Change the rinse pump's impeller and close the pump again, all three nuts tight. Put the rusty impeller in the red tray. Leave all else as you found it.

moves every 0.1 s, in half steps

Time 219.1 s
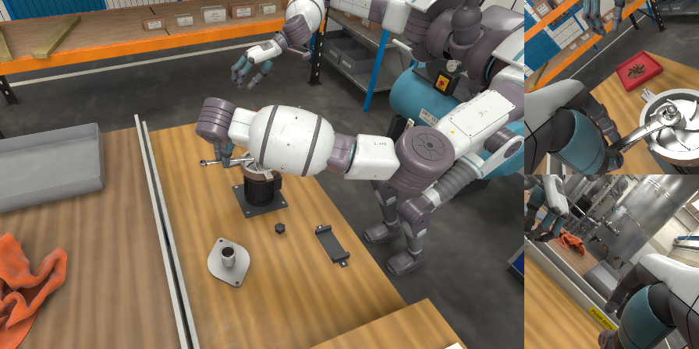C543 R487639523455589490425456451027t521534653i529581654m505582655e567597651 L476656440498600505521505402010t522459653i531429654m506428654e586615391

L498500517500512500500
L499500526500522500500e476490532
L499498526500518500500
hold
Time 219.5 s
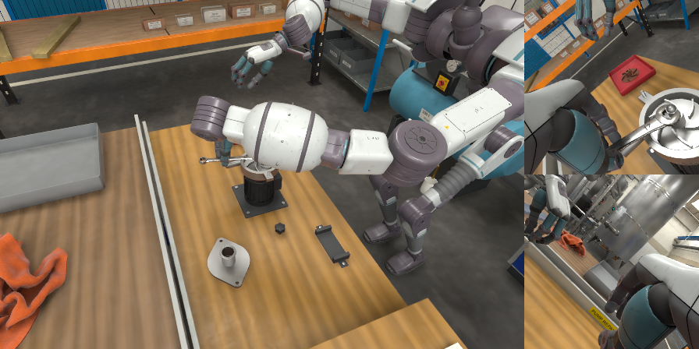C543 R487639523455589490425456451027t521534653i529581654m505582655e567597651 L475656442499600505512505401010t522459654i531429654m506428654e583613395

hold
hold
L501500517501512499500
L500500527501522499500
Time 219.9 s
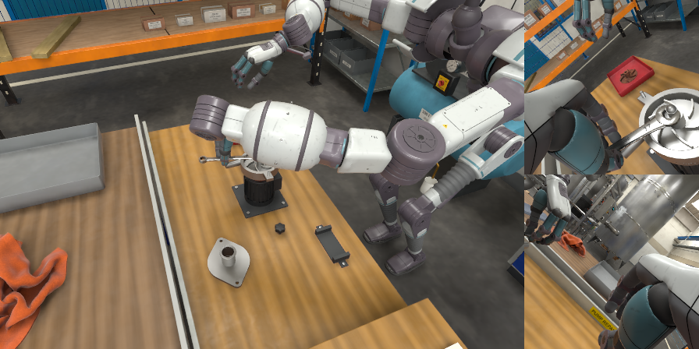C543 R487639522455589490425456451027t521534653i529581654m505582655e567597651 L475656443499600505508505400010t522459654i531429654m506428654e582613397

L500498527500518500500
hold
L503498508
hold
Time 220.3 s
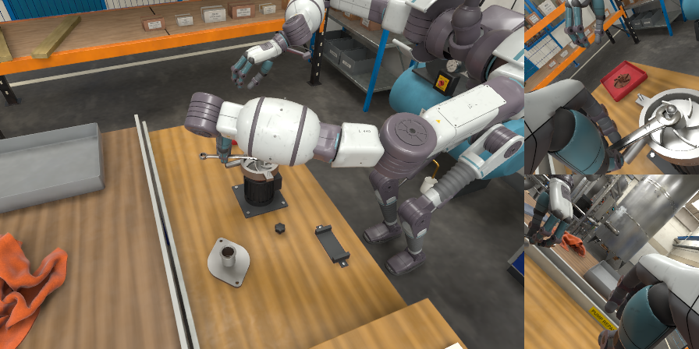C543 R487639522455589490425456451027t521534653i529581654m505582655e567597651 L475656445499600505501505400010t522459654i530429654m506428654e580613400

L502500510501502499500
L502500518501512499500
L503498527500520500500
L503498524500516500500
